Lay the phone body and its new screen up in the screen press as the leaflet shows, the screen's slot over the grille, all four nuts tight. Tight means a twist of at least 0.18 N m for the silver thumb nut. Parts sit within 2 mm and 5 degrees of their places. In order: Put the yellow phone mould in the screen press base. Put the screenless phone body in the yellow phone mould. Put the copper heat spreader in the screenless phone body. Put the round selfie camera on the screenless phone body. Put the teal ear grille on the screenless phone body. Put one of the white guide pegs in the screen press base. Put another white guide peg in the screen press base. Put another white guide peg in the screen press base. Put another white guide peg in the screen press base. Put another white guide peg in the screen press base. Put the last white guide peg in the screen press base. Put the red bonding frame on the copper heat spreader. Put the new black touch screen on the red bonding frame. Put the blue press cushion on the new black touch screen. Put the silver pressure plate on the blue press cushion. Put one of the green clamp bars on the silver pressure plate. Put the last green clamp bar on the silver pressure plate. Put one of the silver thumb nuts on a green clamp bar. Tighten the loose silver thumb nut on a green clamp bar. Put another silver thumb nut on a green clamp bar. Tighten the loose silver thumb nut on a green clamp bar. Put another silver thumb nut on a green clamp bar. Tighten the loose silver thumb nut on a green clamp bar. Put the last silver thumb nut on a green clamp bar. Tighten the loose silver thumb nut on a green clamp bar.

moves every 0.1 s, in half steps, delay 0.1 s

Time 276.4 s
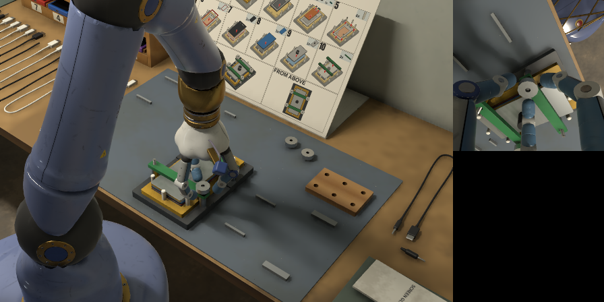C541 R495703458500600500400500508035t500474646i522512647m478513646e473581406

R500500500500382500500
R500500500500382500500
R500498500500406500500
R500498500500452500500
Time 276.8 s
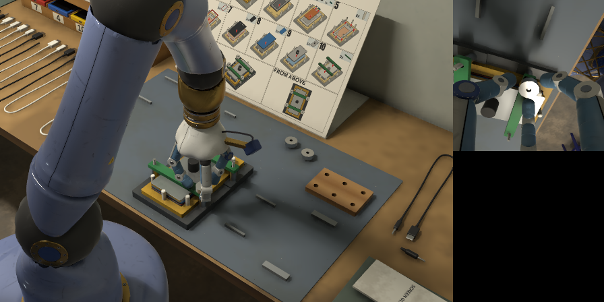C541 R495703458500600500422500437035t500474646i522512647m478513646e479583403

R500500500
hold
hold
Rt500505500i495497500m504497500
Rt500511500i490495500m509495500
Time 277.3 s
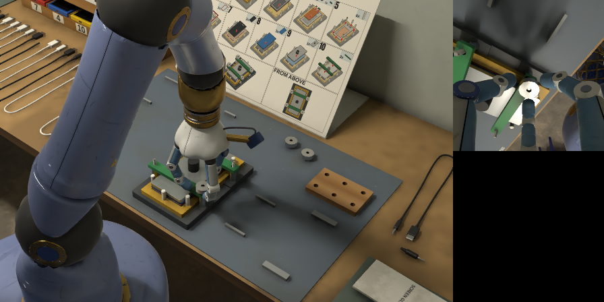C541 R495703458500600500437500422035t500474646i522512647m478513646e480583401

Rt500512500i490494500m510494500
Rt500501499i497498498m503498498
Rt500503497i492495495m505497496
Rt500508494i487492491m510495493
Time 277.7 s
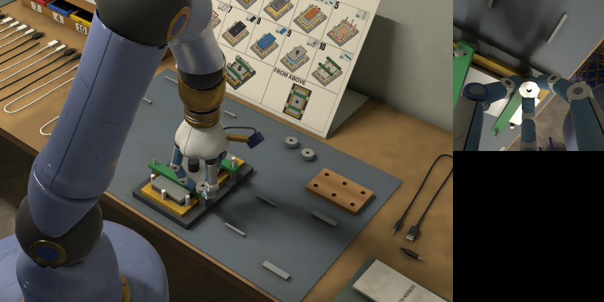C541 R495702458500600500437500422021t500482648i517510648m484509647e480583401

R500500500500526500500t500506497i491495495m506497497
R500498500500572500500
R500498500500606500500i492496496
R500498500500616500500t500506497i490495495m506497497
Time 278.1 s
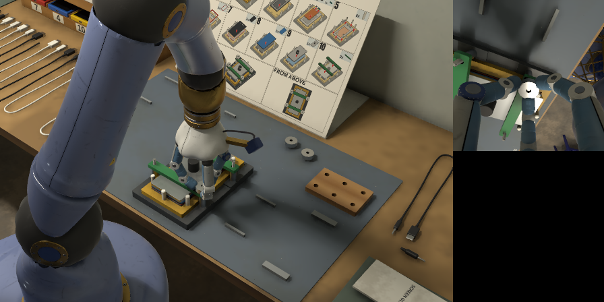C541 R495703458500600500421500439021t500481646i516509646m485508645e478583403

R499498499500618500500t500507497i489494494m508496496
R499498499500620500500t500509496i488494493m509495495
R500498500500620500500i488494494
R500498500500618500500i488495494
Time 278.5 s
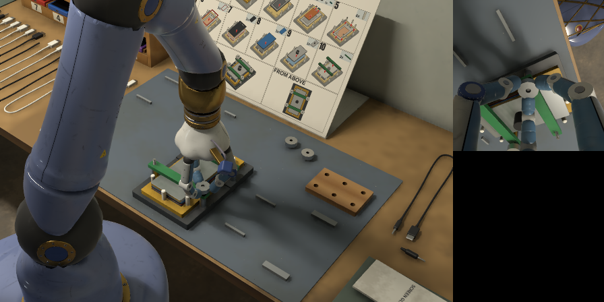C541 R495703458500600500400500509020t500481646i516508646m485508645e473581406

R499498501500618500500
R497498500500620500500
R497498500500618500500
R500498500500618500500
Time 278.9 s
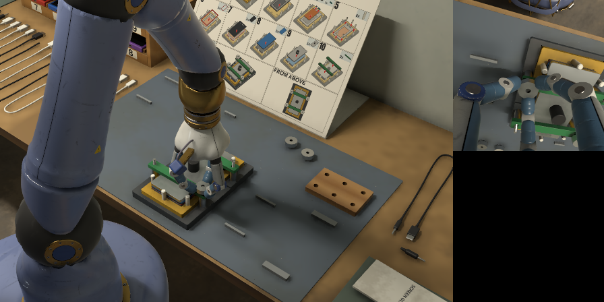C541 R495703458500600500443500582020t500481646i516508645m485508645e469580408

R500498500500620500500
R500498500500618500500
R500498500500620500500
R500498500500618500500i489496495m510493495
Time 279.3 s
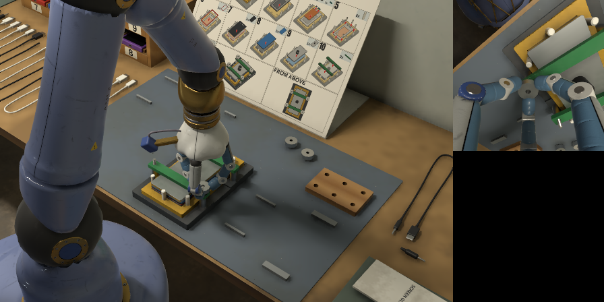C541 R495703458501600500535500594020t500482645i515508645m484509645e467580410

R500498500500620500500
R500498500500618500500
R500498500501618499500
R500498500501620499500
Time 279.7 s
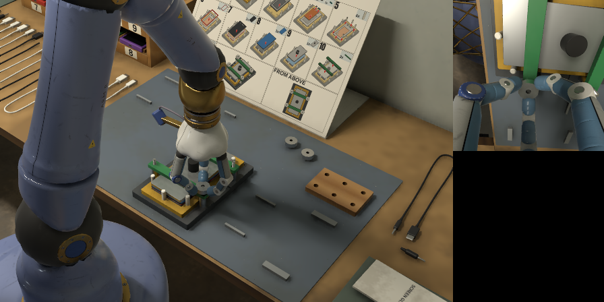C541 R495703458500600499594500534020t500482645i515508646m484510645e465580412

R499498499500620500500
R499498499500618500500t500507497i488496494m509492495
R499498499500618500500e497500497
R499498499500618500500
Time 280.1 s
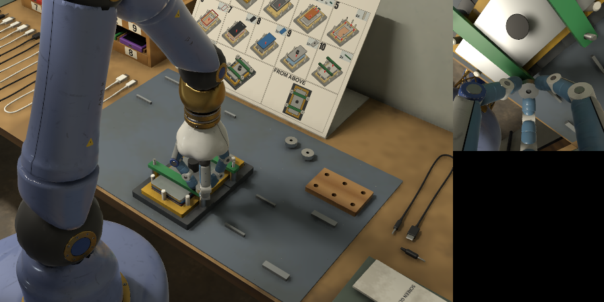C541 R495703458500600499587499451020t500482645i516508646m484510645e464580413

R499498499500620500500
R497498500501618499500
R497498500501594499500
R497496500500548500500
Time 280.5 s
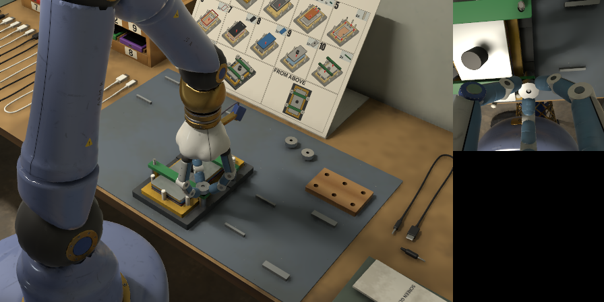C541 R495703458500600500519500402020t500482645i516509646m484509645e463580413

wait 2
Rt500505498i490497496m507494497
Rt500502499i497499499m502498499
Rt500499500i501500500m499500500
Rt500499500i501501500m499500500
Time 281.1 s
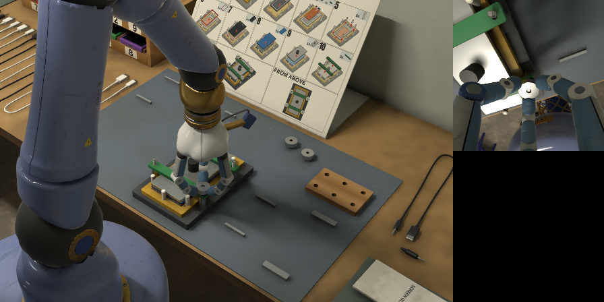C541 R495703458500600500497500400021t500482645i516509646m484510646e463580413

Rt500498500m498501500
Rt500498500i501501499m498501500
R501500499t500497500i502502499m497502500
hold
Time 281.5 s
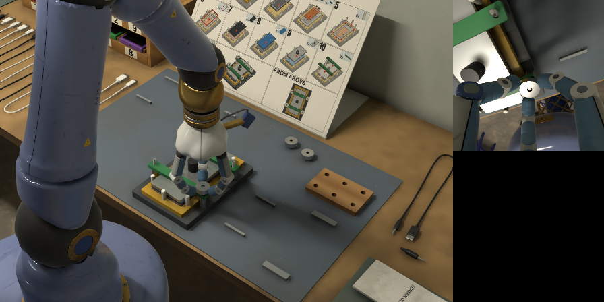C541 R495702458500600500498500400026t500479646i519510646m482510646e463580413

Rt500498500i502502500m498501500
Rt500498500m498501500
R500500500500492500500t500498501i502501501m498501501
R500500500500452500500t500498501m498501501
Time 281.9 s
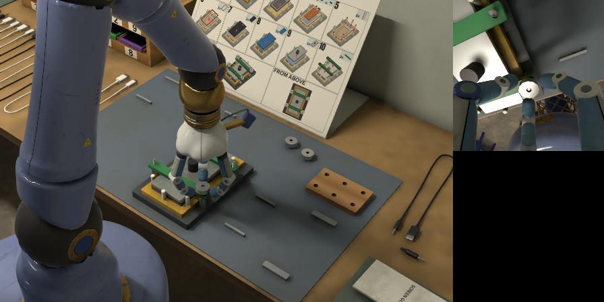C541 R495702458500600500498500400032t500476646i521512646m480512646e463580413

R500500500500408500500
R500500500500386500500t500499500
R500500500500382500500
R500498500500380500500
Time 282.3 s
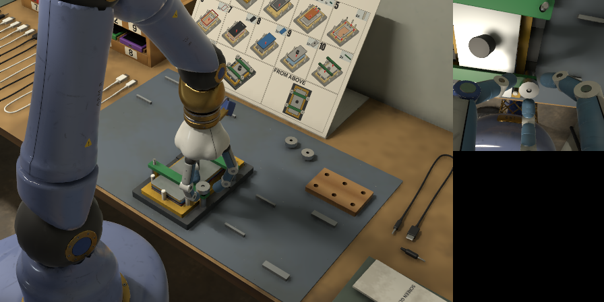C541 R495703458500600500550500414035t500475647i522513647m478513647e463580412

R500498500500380500500
R500500500500382500500
R500500500500382500500
R500500500500382500500
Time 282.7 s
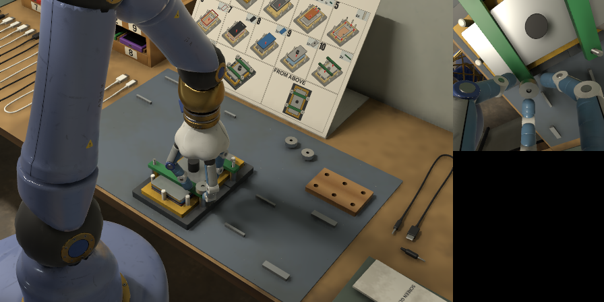C541 R495702458501600500598499482035t500474646i522513647m478513647e464580412

R500500500499382501500e513500493
R500500500499380501500
R500500500500380500500
R500500500500380500500
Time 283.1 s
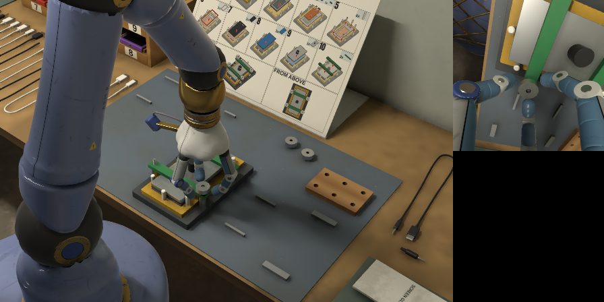C541 R495703458500600500570500571035t500474646i522513647m478513647e466580410

R500500500500380500500
R500500500500382500500
R500498500500382500500
R500498500500380500500e516502491
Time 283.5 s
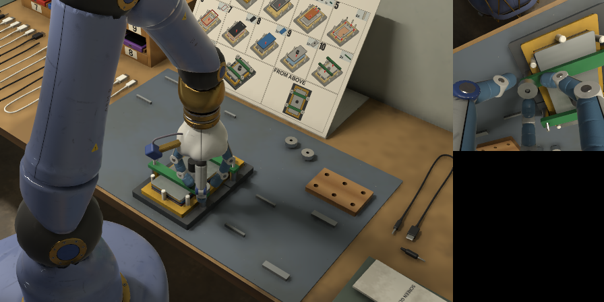C541 R495703458500600500491500600035t500474646i522513647m478513647e468580409

R500500500500382500500
R500500500500382500500
R500500500500380500500
R500500500500380500500
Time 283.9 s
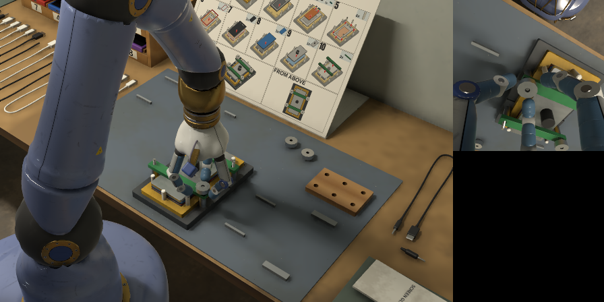C541 R495703458500600500419500558035t500474646i522513647m478513647e471581407

R500500500500380500500
R500500500500382500500
R500498500500382500500
R500498500500382500500e530508480
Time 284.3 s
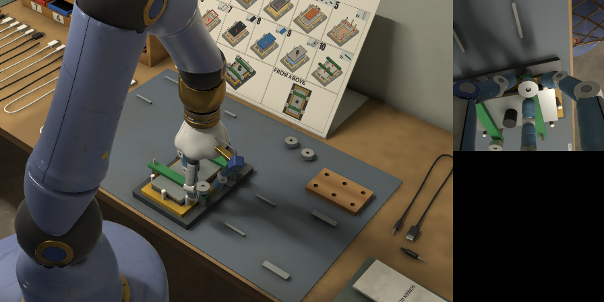C541 R495703458500600500401500486035t500474646i522513647m478513647e474582405

R500500500500388500500
R501500499500430500500
R500500500500474500500
hold
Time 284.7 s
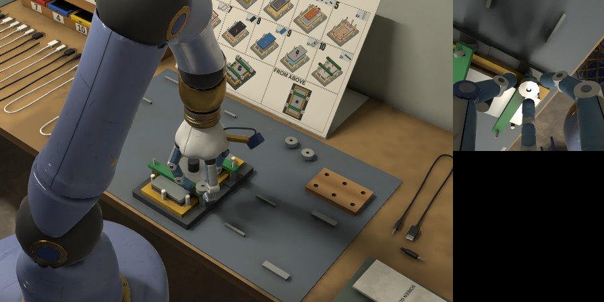C541 R495702458500600499437500423035t500474646i522513647m478513647e480583402

hold
Rt500502500i497499500m502499500
Rt500508500i492496500m507496500
Rt500512500i489494500m510494500
Rt500507500i495497500m505497500
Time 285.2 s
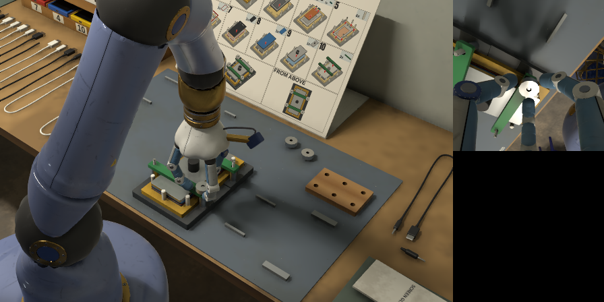C541 R495703458500600499437500422030t500477647i520511647m480511647e480583402

Rt500505497i492495495m507496496
Rt500512492i482489487m516491489
Rt500517490i477486484m520488486
Rt500513493i482490489m515492491
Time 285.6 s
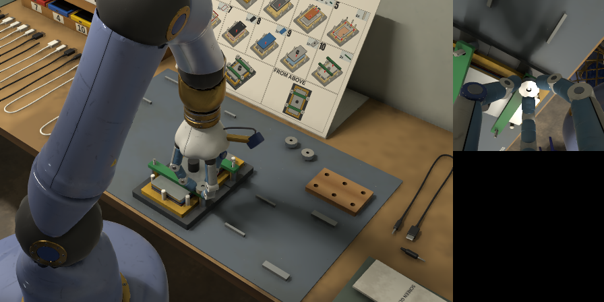C541 R495703458500600499437499423020t500482646i516509646m486508646e480583402

R500498500501506499500
R500498500500544500500
R500498500500586500500i482489489
R500498500500608500500t500514493i481488488m516492490
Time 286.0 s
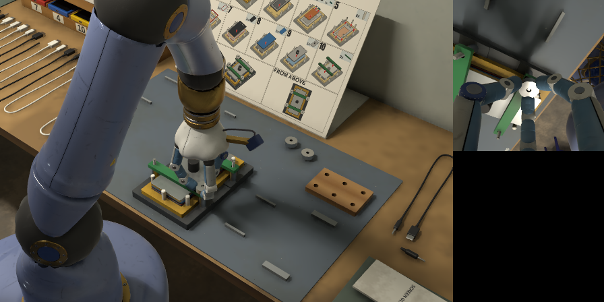C541 R495703458500600500428500431019t500482645i516509646m486507645e479583402

R499498499500612500500t500516492i479487486m519491488
R499498499500612500500t500518491i476486485m521490487
R499498499500612500500t500519490i475485483m522490486
R499496499500610500500
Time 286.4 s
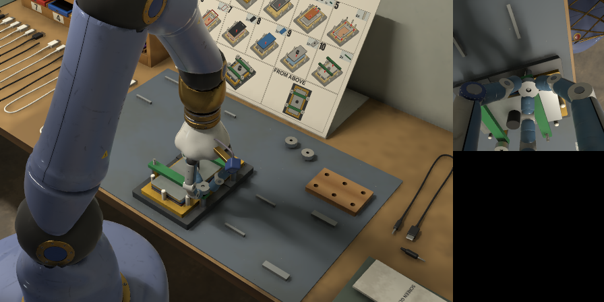C541 R495703458500600500400500493019t500482646i516509646m486507645e473581406

R499498499500610500500i476485484
R499498499500612500500
R499496499500612500500
R497498500499612501500
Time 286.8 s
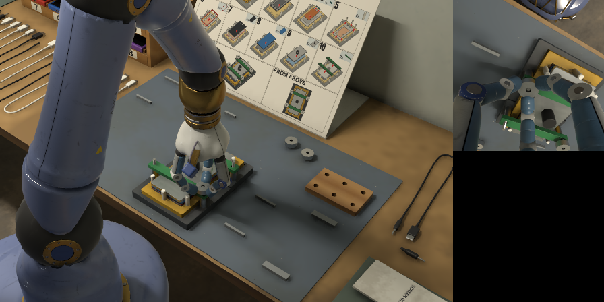C541 R495703458501600500433500574019t500482645i515509646m486507645e470581408

R497498500499612501500
R497496500500610500500
R497496500500612500500
R497498500500612500500m523491486
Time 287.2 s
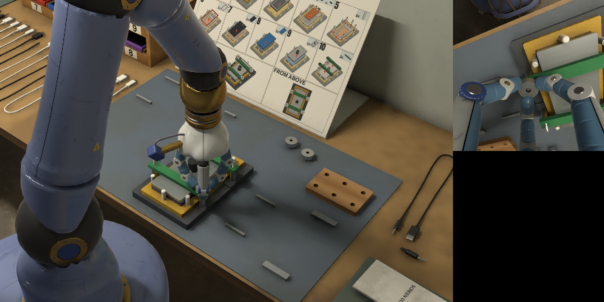C541 R495703458500600499508501600018t500482646i515509646m485507645e468580410

R497498500500612500500
R497496500500612500500
R497496503500610500500
R497498503500604500500
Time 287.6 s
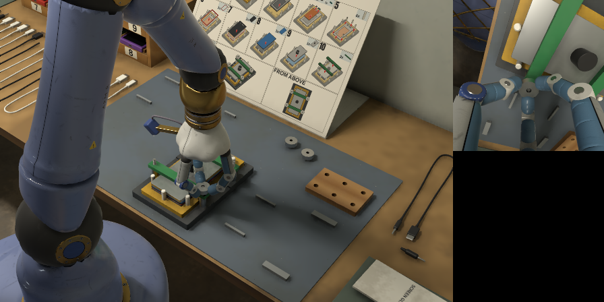C541 R495703458500600499578500563019t500482645i515509646m486508645e466580411

R499498501501596499500
R499496501500586500500i475489484m522485485
R499496501500576500500t500517491i474492484m520482485
R500498500500568500500t500514492i476496487m516481487
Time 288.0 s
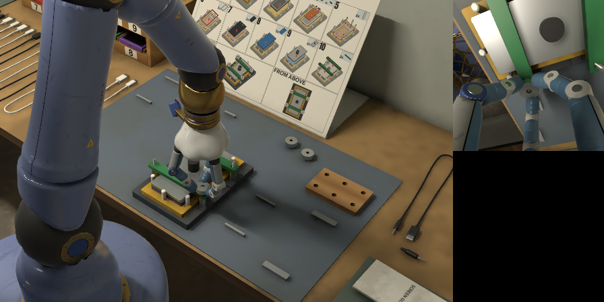C541 R495703458500600500600500497018t500484645i517503645m489514645e465580412

R500498500500560500500t500512494i478499489m513481489
R500498500500554500500t500510495i479501491m510481491
R500498500500550500500t500512494i476500489m513479489
R499498499500544500500t500515492i474500486m515478486
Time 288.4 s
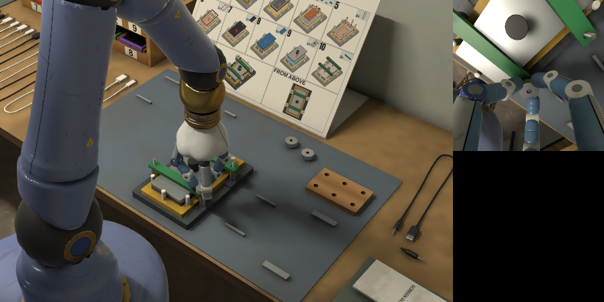C541 R495703458500600500589500454018t500484645i517503645m488514645e464580413

R499498499500540500500t500517491i471499485m518476484
R499498499499538499500m517475484
R499498499499536499500i470501485m517474484
R499498499500532500500i470502484m516474483
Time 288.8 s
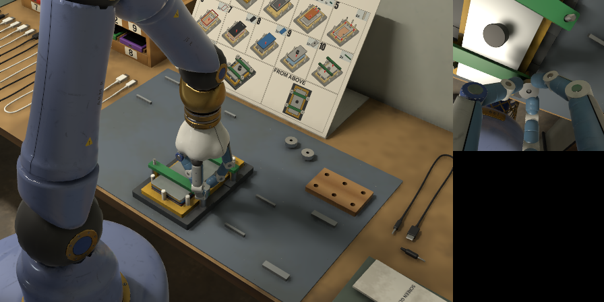C541 R495703458500600499571500430018t500484645i517503645m488513646e464580413

R499498499500530500500t501516491i469502484m515473484e502500493
R499498499500528500500
R499498499500526500500t501516491i469504484m515472483
R499498499500516500500
